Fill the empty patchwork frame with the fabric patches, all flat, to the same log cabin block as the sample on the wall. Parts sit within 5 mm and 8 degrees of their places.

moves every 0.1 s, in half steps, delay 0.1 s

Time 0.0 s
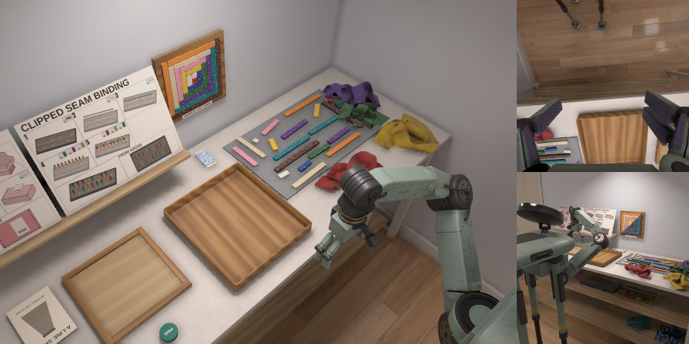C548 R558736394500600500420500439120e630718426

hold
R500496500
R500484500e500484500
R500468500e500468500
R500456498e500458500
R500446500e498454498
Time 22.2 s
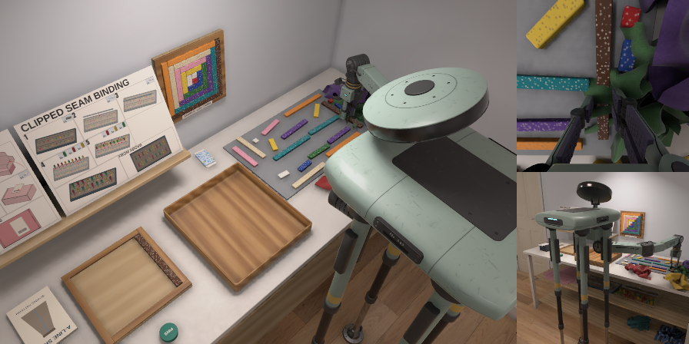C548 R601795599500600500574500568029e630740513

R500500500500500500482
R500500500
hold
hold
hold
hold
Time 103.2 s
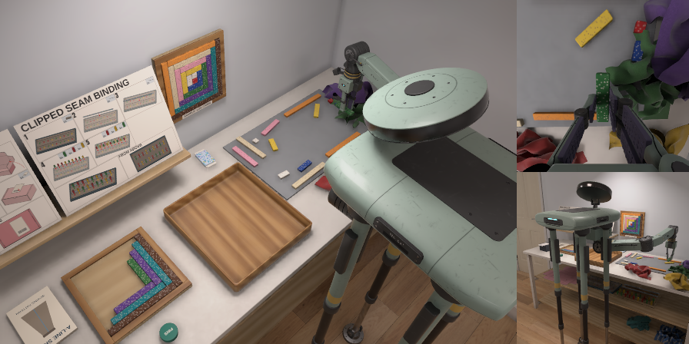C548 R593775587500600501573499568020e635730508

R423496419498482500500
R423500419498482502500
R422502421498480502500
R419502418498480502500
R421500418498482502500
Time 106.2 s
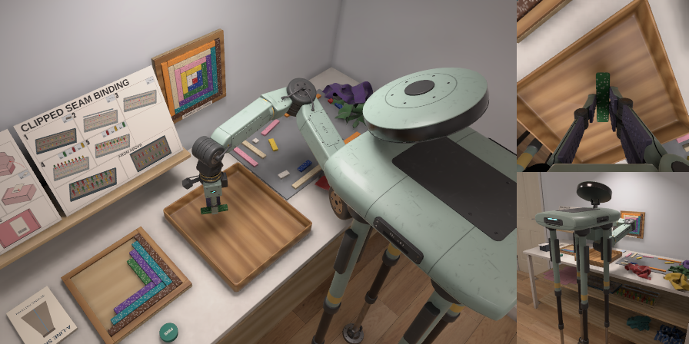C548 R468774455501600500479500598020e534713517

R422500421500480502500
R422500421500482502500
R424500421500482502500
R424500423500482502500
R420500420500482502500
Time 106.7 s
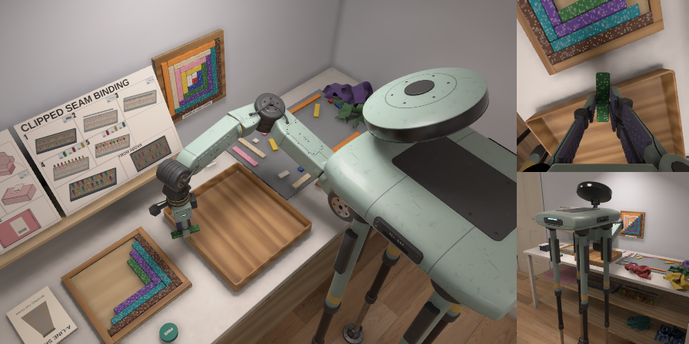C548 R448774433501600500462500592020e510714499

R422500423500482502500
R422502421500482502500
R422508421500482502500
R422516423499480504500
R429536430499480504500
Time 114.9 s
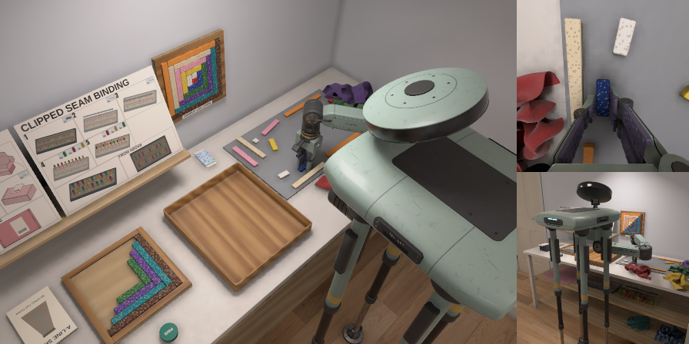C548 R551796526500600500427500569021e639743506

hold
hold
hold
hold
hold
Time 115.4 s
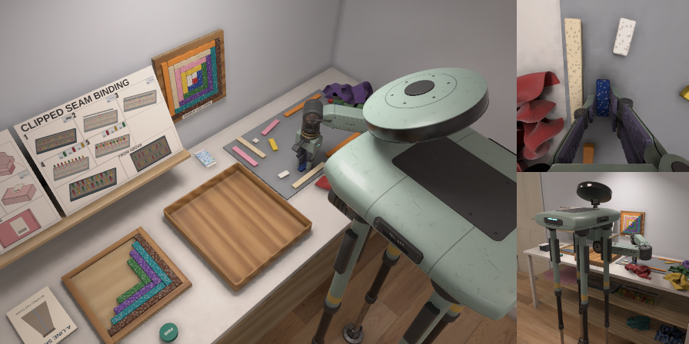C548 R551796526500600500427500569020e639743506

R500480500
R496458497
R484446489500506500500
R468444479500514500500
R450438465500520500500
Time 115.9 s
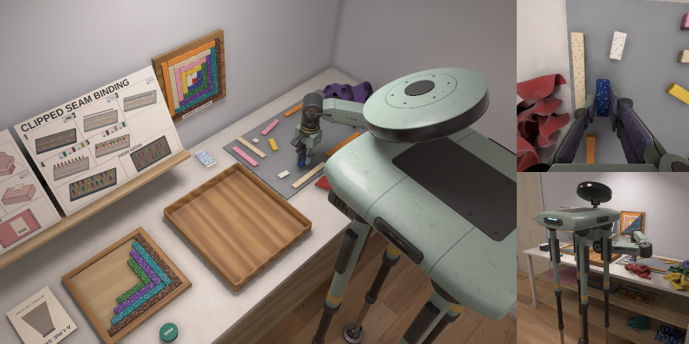C548 R549787525500600500430500571020e638739507

R436436454498524500500
R424452443498526500500
R416472440500528500500
R411486437500526500500
R411496435498526502500
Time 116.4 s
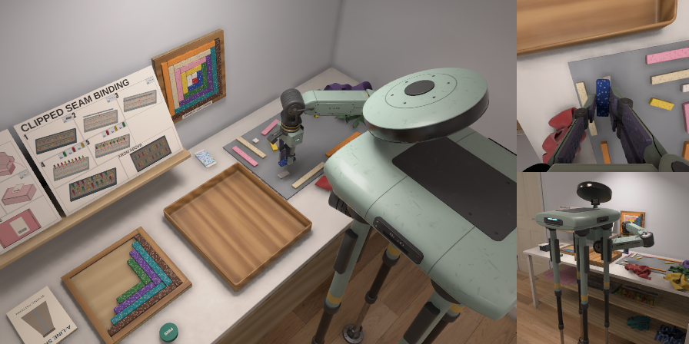C548 R530774511501600501448500586020e621725517

R410500432498528502500
R411502435500526502500
R410500432500526502500
R412500433500526502500e383488521
R410500432500528502500e378508520
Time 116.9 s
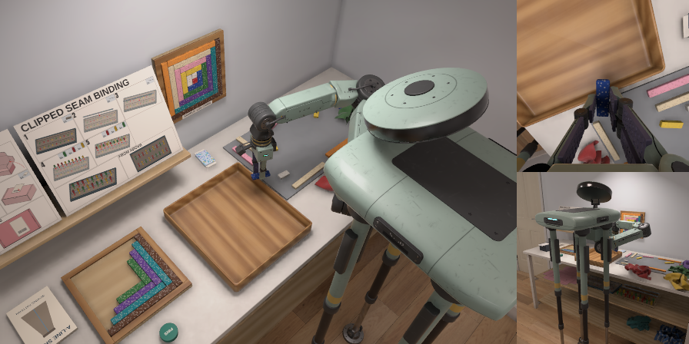C548 R506774493501600500471500596020e593713525

R410502432500528502500e378498506
R412500431500526502500e380502498
R413500429500526502500e377512491
R412502431500526502500e384504480
R412502431500528502500e388490467
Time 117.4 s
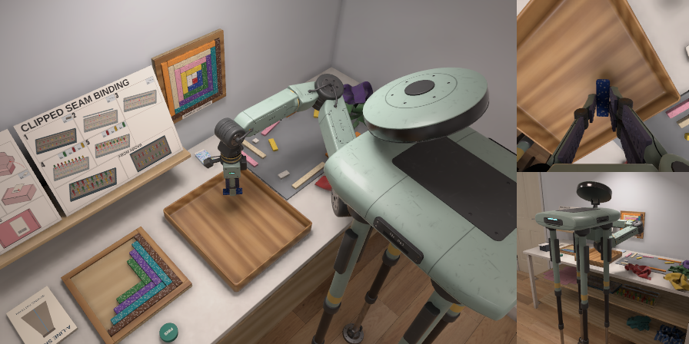C548 R482774474501600500495500600020e559714527

R413498429500528502500e394490460
R414498431500526502500e394518460
R416500432500526502500e399522455
R415502427500526502500e403508443
R415500427502526502500e413498437
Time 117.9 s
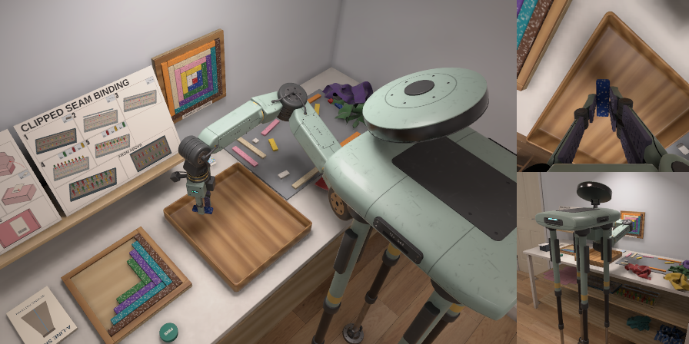C548 R459774455501600500520500598020e530715516

R415500427502526502500
R419500428500526502500
R419500428500526502500
R417500428502526502500
R417502426500526502500
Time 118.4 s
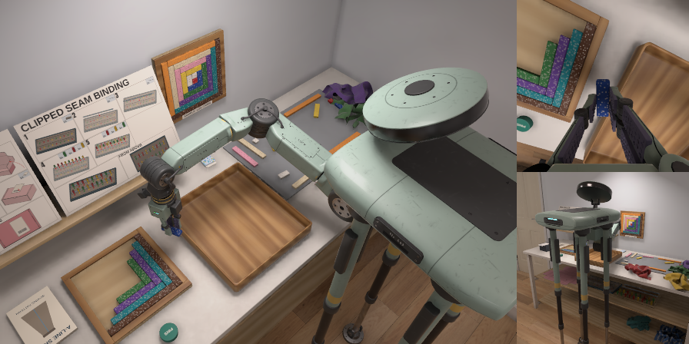C548 R437774434501600500544499590020e507715496

R419508426499526504500
R421516429501528504500
R426536432502526502500
R433554437500526502500
R450558455500522502500
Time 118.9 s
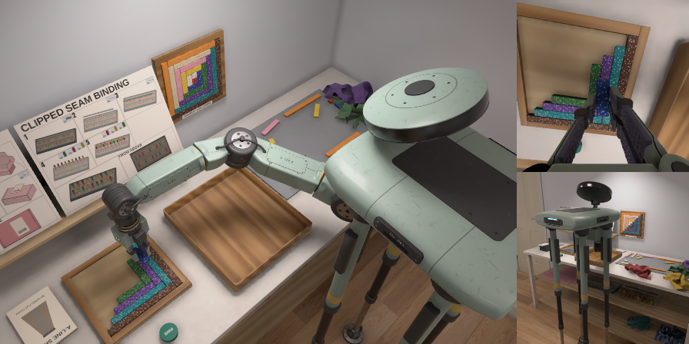C548 R416780414501600500564499577020e491720468

R463550470500520502500
R477532483499512504500
R489516494502506502500
hold
hold
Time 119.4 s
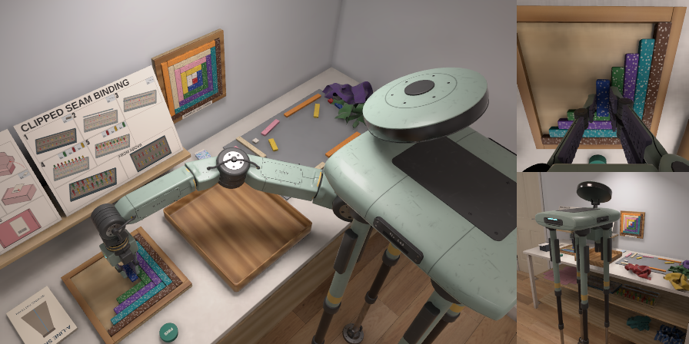C548 R409789408500600500574500567020e486728455

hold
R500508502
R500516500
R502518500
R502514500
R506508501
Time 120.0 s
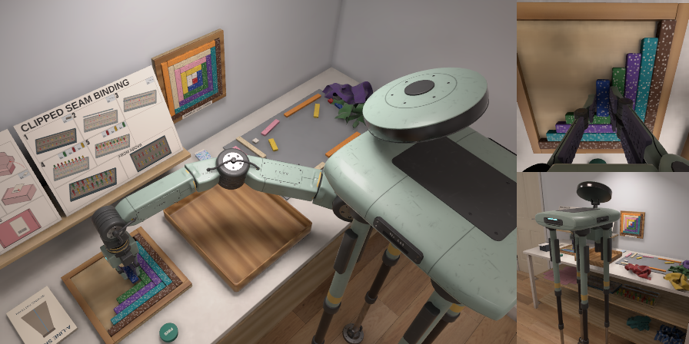C548 R409791408500600500574500568020e486729456

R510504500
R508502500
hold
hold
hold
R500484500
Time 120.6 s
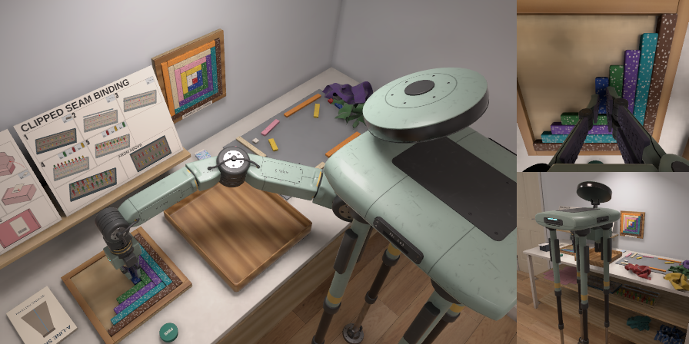C548 R411793408500600500574500568011e486729458

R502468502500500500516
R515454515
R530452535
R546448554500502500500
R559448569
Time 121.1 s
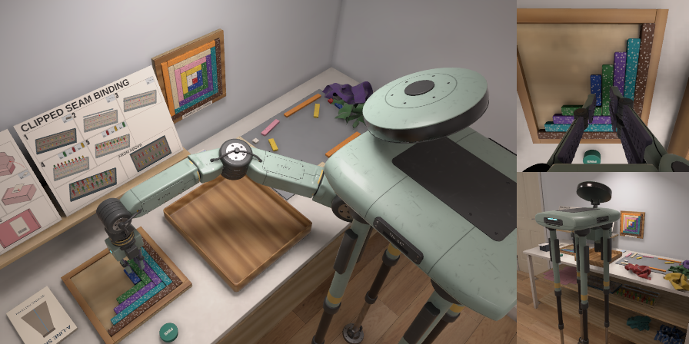C548 R414784411500600500574500568026e488724463

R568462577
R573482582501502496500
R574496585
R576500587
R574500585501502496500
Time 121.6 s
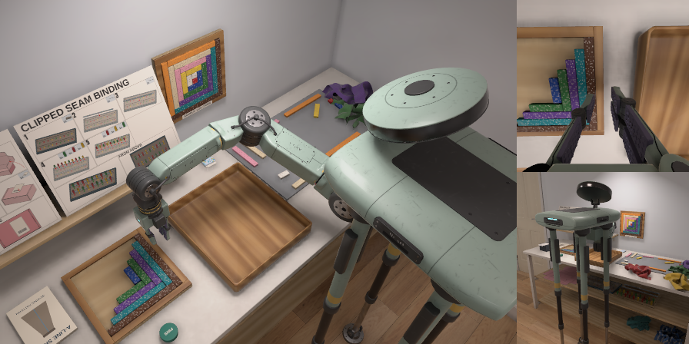C548 R432776432500600501575499566027e502715489

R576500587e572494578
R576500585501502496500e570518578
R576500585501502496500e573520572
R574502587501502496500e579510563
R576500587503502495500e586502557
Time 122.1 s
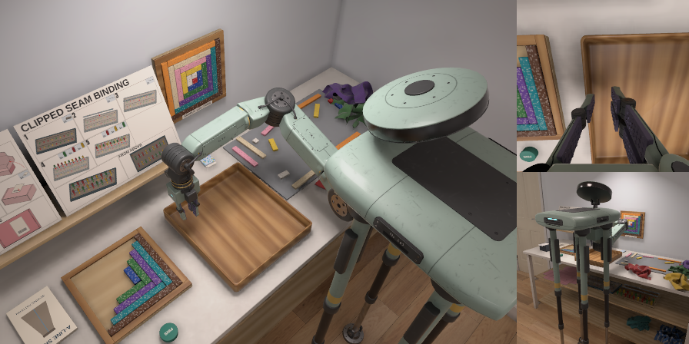C548 R452776455501600502576498565027e522715510

R576502585
R574502585
R574500585501502496500
R574500585503502495500
R574500585
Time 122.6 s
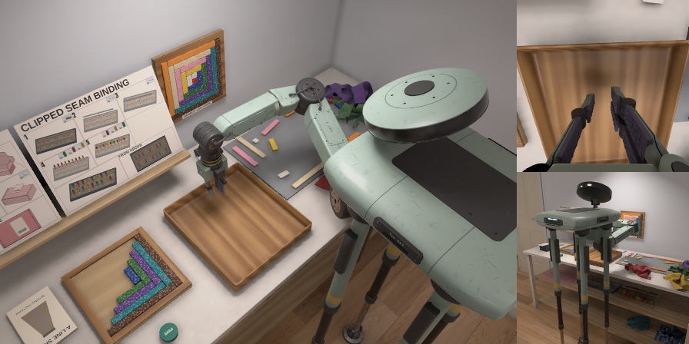C548 R473776478503600503577495564027e547715524

R576500587503502495500
R574500585
R573500582503502496500e592512509
R572500584503502496500
R574500585503502495500e589496494
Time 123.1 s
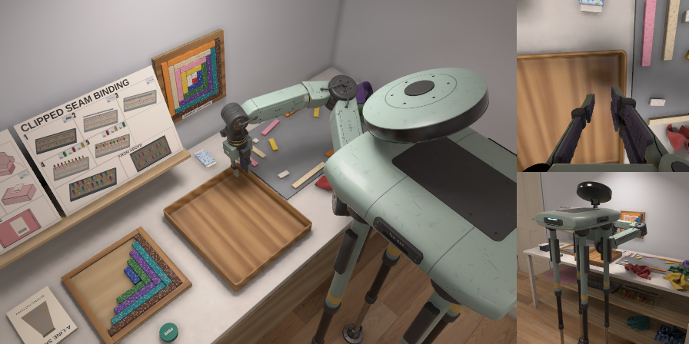C548 R493776501506600505577492563027e574717529

R574500585e586490487
R574500585503502496500
R574502585503502496500
R574500585503502496500
R574500585503500496500
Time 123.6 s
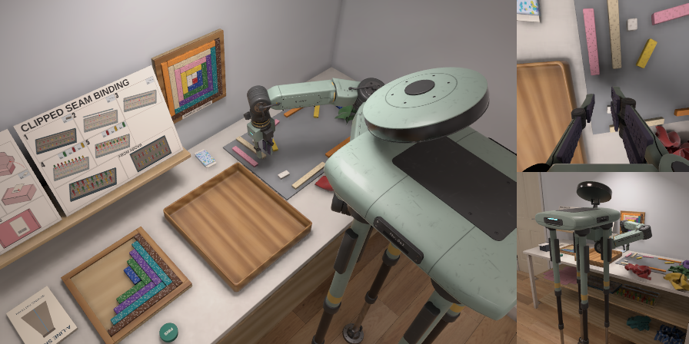C548 R513776524509599507578489561027e597717526

R574500585503502496500
R572500584505502497500
R572500584505502495500
R573500582
R574500585503502496500
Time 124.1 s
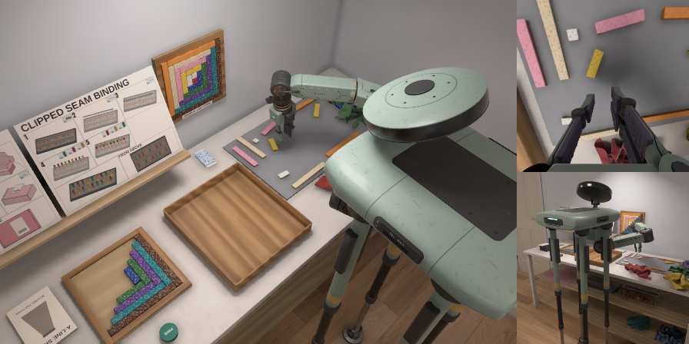C548 R533776547512599509579485560027e613719520

R576500585
R573500582503502496500e525512489
R572500584
R571500584503500496500
R574498587
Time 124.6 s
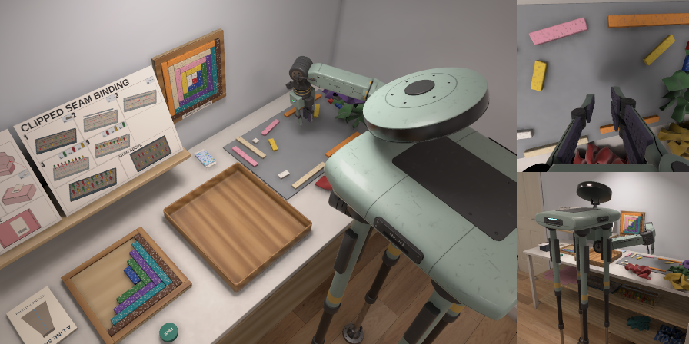C548 R553776570514598510579483559027e621722517

R574498585505502497500
R574500585
R574502587
R572508586502502498500
R569516582503502496500
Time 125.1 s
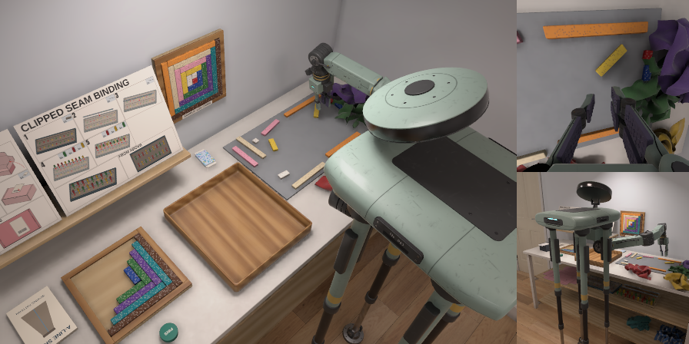C548 R574776594516598511579480557027e621723517

R569532580
R563544570504500499500
R552546556504502499500
R538540543
R519526526
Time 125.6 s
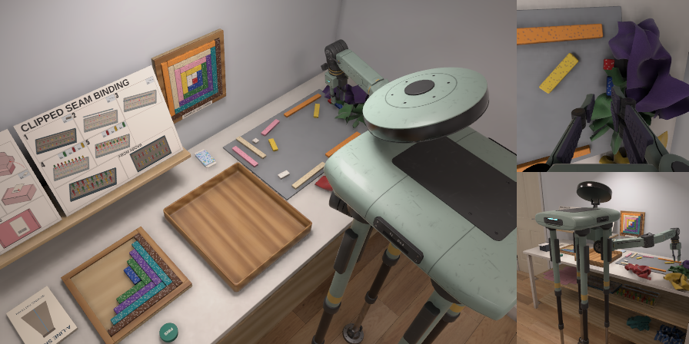C548 R592785613518598511580479556027e615730522

R507514514
R499504504
hold
hold
R504518503500502498500
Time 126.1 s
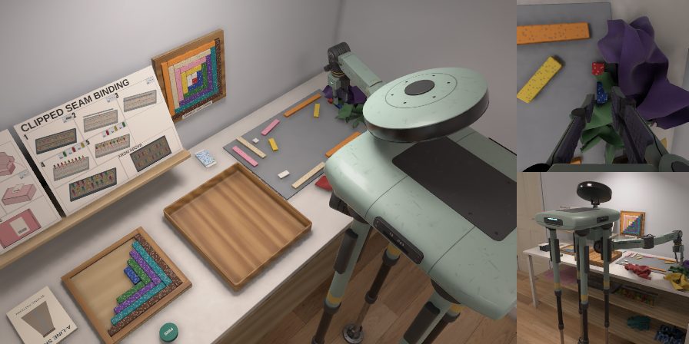C548 R595789616518598512580478556027e613732523

R507534506
R503538505
R502528502502500500500
R500516500
hold
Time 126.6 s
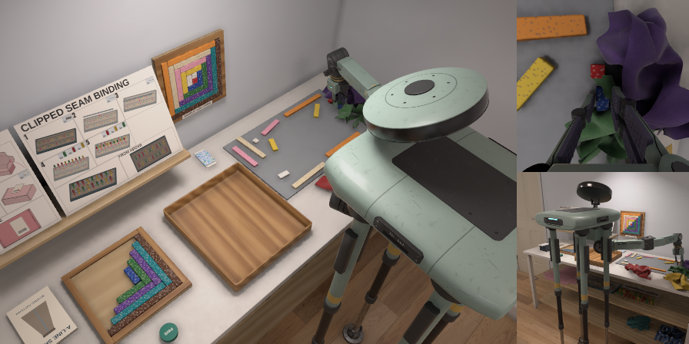C548 R595795617519597513580477555027e613735524

R493502496497500504500
R486500491494500509500
R478500487491500514500
R477498485488500518500
R477498483488500518500
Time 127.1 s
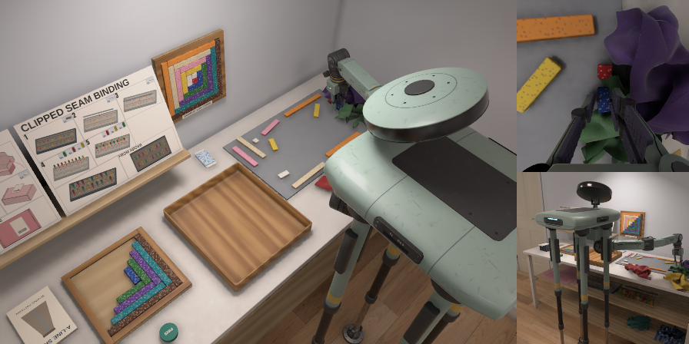C548 R593796615513599509582484555027e613736524

R479496485489500516500
R486498489492500511500
R489500494494500507500
hold
hold
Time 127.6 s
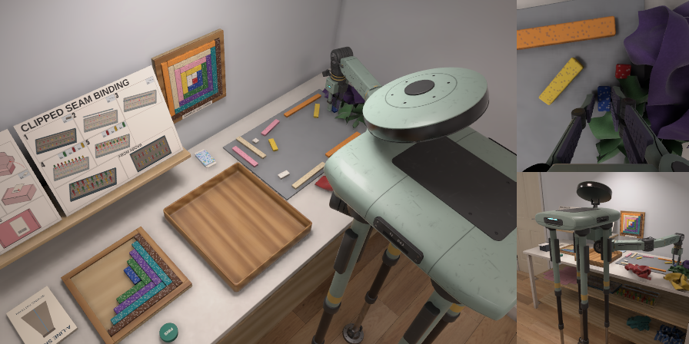C548 R588796612501600501583499556027e611738525

hold
R500502500500500500484
hold
R500500500
hold
hold
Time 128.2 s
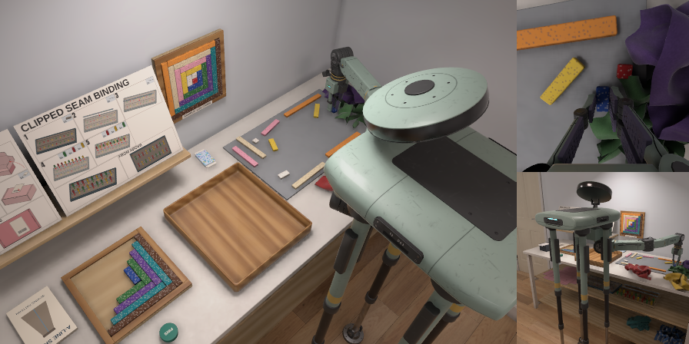C548 R588796612500600500583500556021e611738525

hold
hold
hold
hold
hold
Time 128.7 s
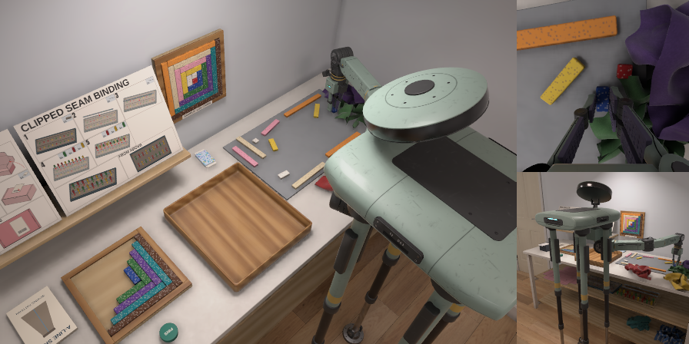C548 R588796612500600500583500556020e611738525

R500480500
R498458498
R489444485500496500500
R475440470500490500500
R460438455500486500500
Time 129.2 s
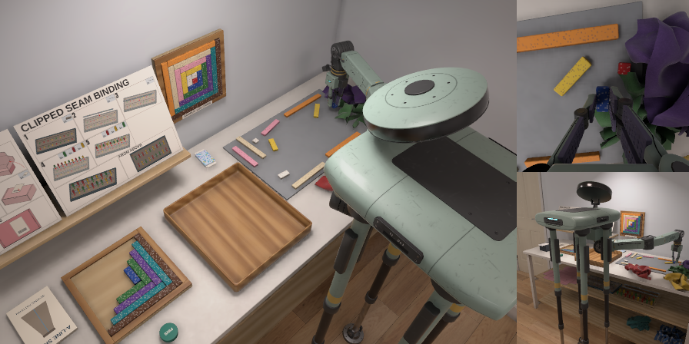C548 R586787610501600500582499558020e612734524

R449436440500482500500
R439450428498482500500
R434470423498482502500e528492481
R429488418498482502500
R428498416498480502500
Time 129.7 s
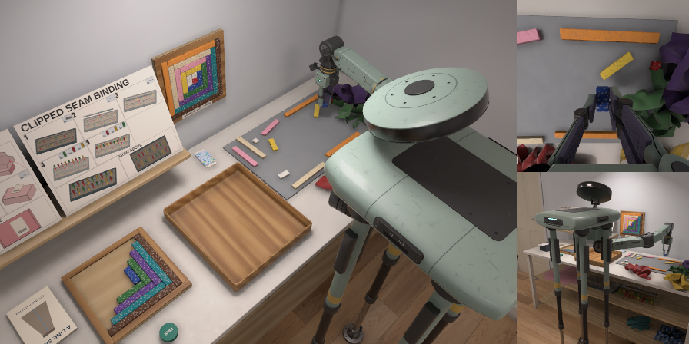C548 R571774592501600502571498570020e621727518

R428500414498480502500
R429500416498482502500
R426500415498482502500
R427500418498482500500
R428500416498480500500
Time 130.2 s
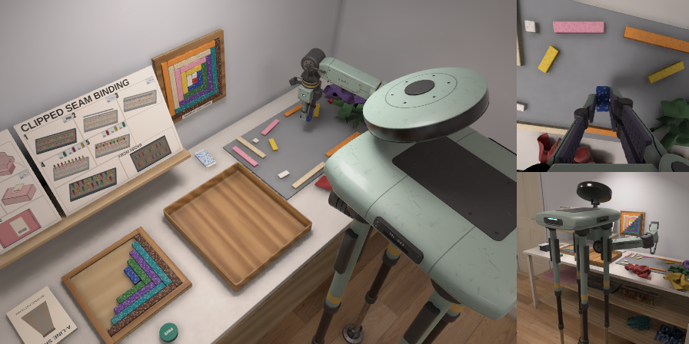C548 R552774569500600502558498582020e624726516

R424500413498480502500
R428500416498482502500
R426502413498482502500
R426500415498482500500
R428500416498480500500
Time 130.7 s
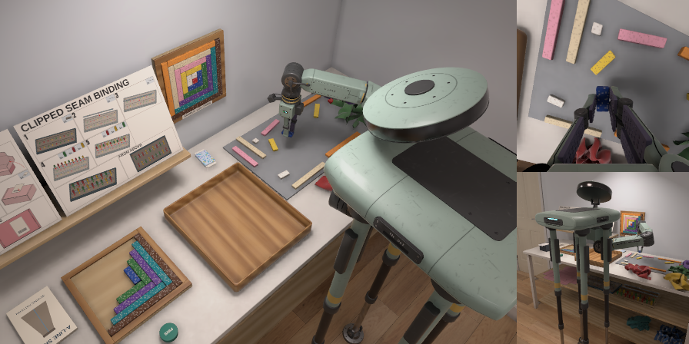C548 R532774546500600501543499590020e619724519

R428500416498480502500e450500524
R427500418500482502500
R427500418500482502500
R428500414500482500500
R429500416498482500500
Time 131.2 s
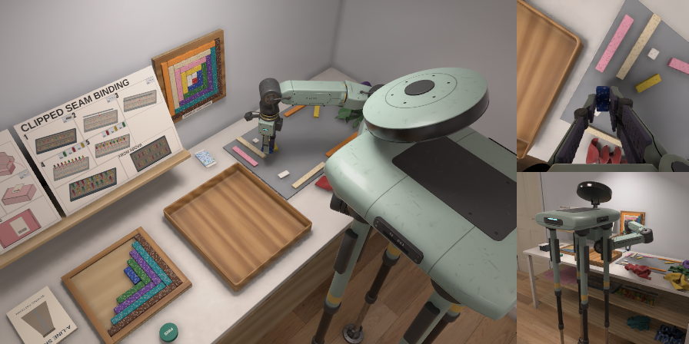C548 R513774523500600501526499597020e604722525

R429500418498482502500
R428500416500480502500
R428500416500480500500
R429500416498482500500
R426500415498482502500
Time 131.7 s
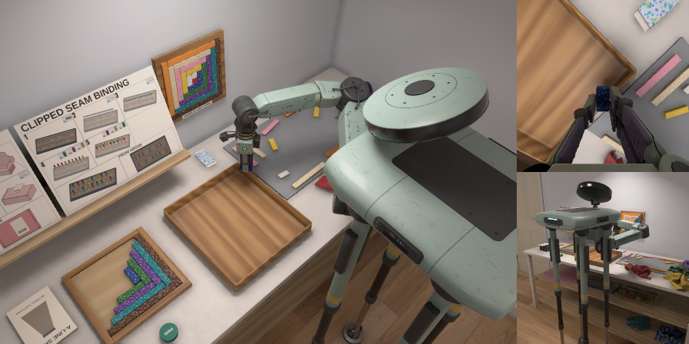C548 R493774501501600501508499600020e581718529

R427500418500482502500
R428500416500482502500e397500487
R428500414500480502500
R429500416500480502500
R429500418500482502500
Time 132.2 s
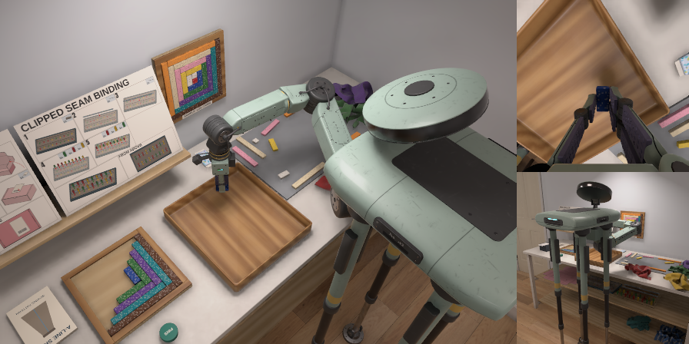C548 R474774477500600501491500600020e553717526

R428500416500482502500
R428500416500482502500
R428500416500482502500
R428498416500480502500
R428500416500480502500
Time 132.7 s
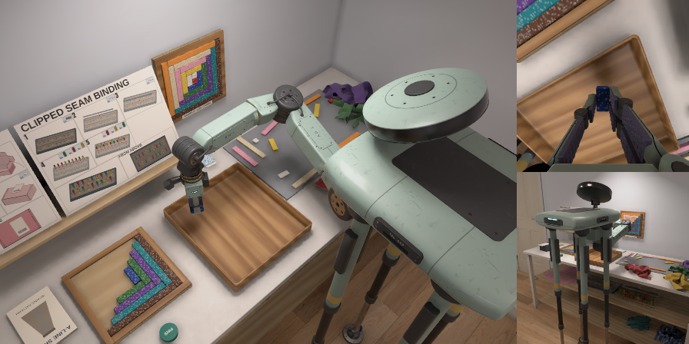C548 R454774455500600501474500597020e526716514

R428500416500482502500
R428500416500482502500
R429500418500482502500
R428500416500480502500
R429500420500482502500
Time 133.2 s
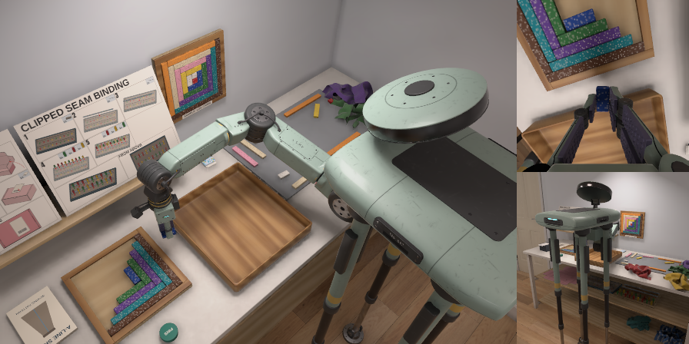C548 R435774432500600500457500590020e504718493

R429502420500482502500
R428508416500480502500
R429518418500480502500
R432536425500482502500
R440554435500482502500
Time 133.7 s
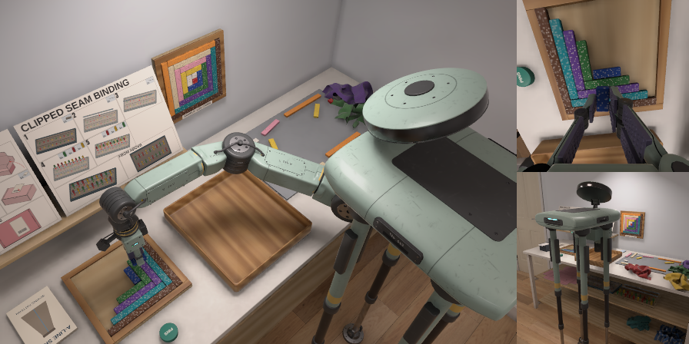C548 R416777409501600500442501581020e489723465

R453558450501484504500
R466552465501486504500
R481532484500492502500
R489516494
R496506499500498502500
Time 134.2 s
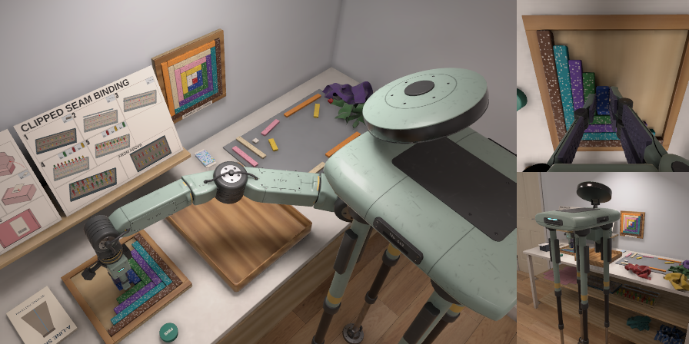C548 R407788398500600500433500574020e485731445

hold
R500500502500500500500
hold
hold
R500506500
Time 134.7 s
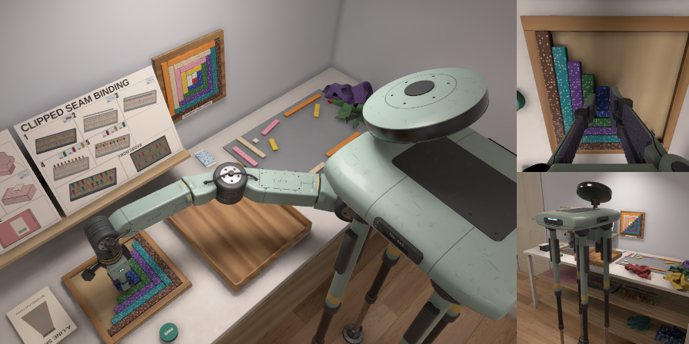C548 R407789398500600500432499574020e485732445

R498514502
R498516502
R502514500
R508508500
R513506499
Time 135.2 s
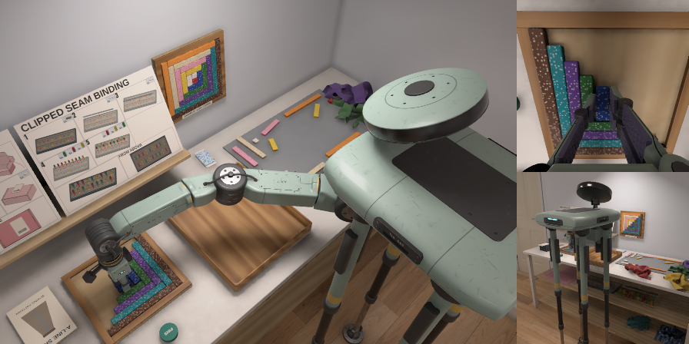C548 R407792398500600500432499574020e484733445

R511502498
R504500499
hold
hold
R500500500500500500510
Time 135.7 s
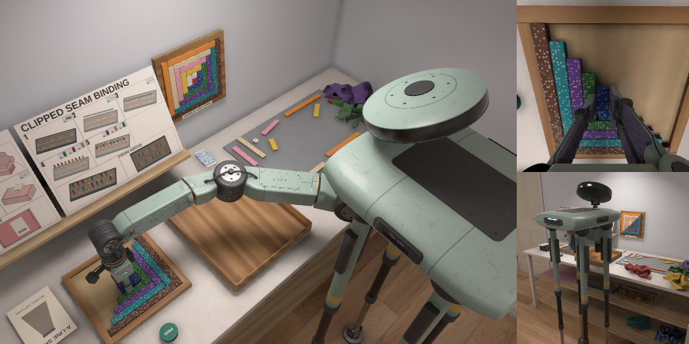C548 R408793398500600500432499574020e485733448

R500500500500500500509
hold
hold
R500498500
R500484500
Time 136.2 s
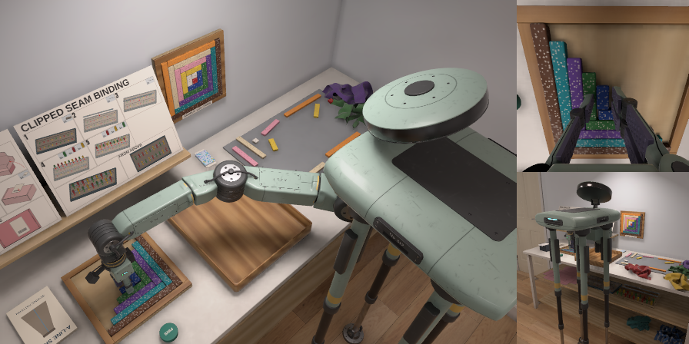C548 R409792398500600500432499574030e485733448

R502470502500500500496
R513458517500504500500
R527452536500510500500
R542448556500514500500
R555446571500518500500
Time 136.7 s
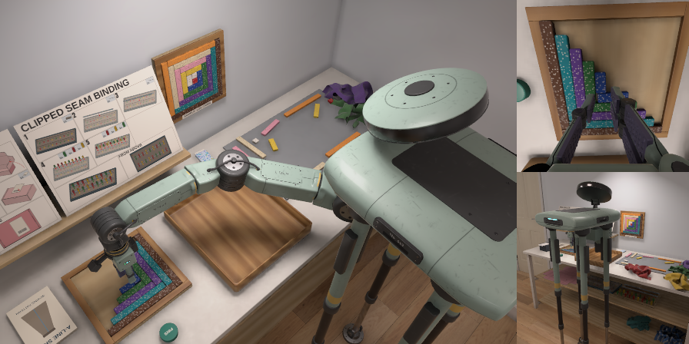C548 R412783404499600500436499577026e486728454

R563464580500520498500
R568482587500520498500
R570494588500518498500
R571498590502520498500
R570500588502520498500
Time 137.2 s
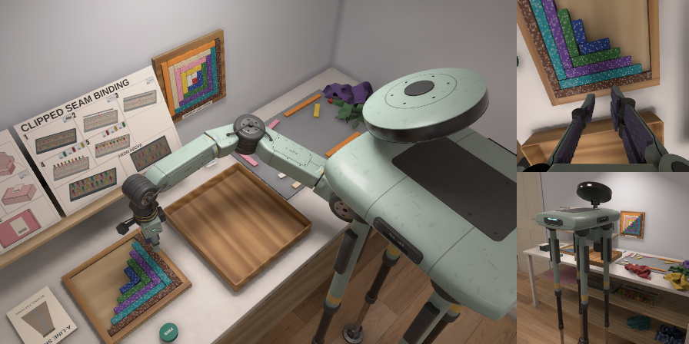C548 R430776426498600501451498587026e497720482

R570502588502520498500
R569500590502520498500e569496582
R569500590502518498500e574496577
R569500590502518498500
R571500590502520498500
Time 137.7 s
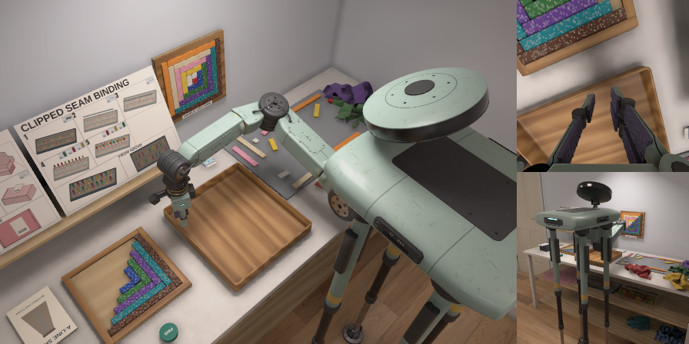C548 R448776450498600504467496594026e515717505

R569500590502520498500
R569502590502520498500
R569500590502520498500
R569500590504520499500
R570500588504518499500
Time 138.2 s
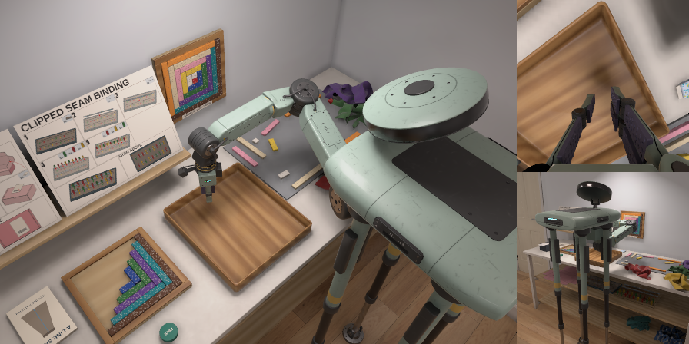C548 R467776474498600506485494599026e539715521

R570500588504518499500
R569500590504520499500
R568500587504520499500
R568500587504518499500e592508511
R569500590504518499500
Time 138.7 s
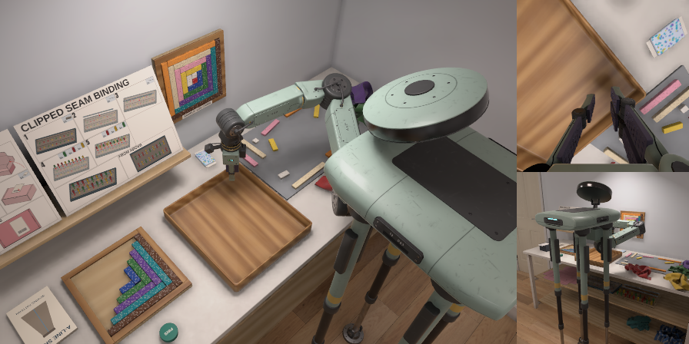C548 R486776498500599510503490599026e566714527

R568500587502520498500
R569502590505520497500
R569500590505520497500
R571500590504520499500
R569500590504520499500
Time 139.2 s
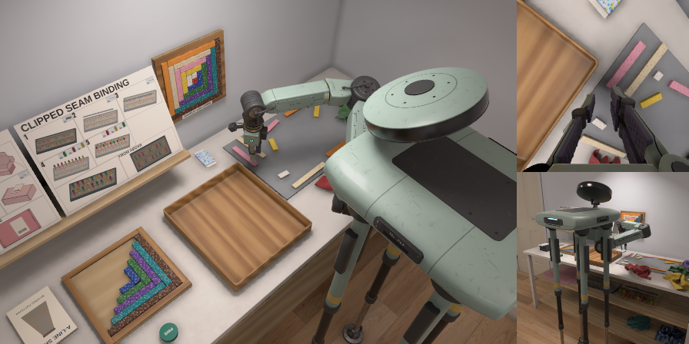C548 R504776522503599513521487597026e590716527

R568500587504518499500
R570500588505518497500
R568500587505520497500
R568500587504520499500
R569500590504520499500
